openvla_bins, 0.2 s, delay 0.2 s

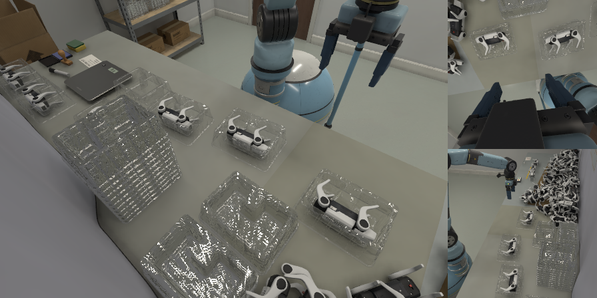R 259 -164 491, 5 64 77, -76 -48 45, 94. Camera 653, -5 -64 -77

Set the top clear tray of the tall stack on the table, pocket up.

92 131 129 129 145 148 255
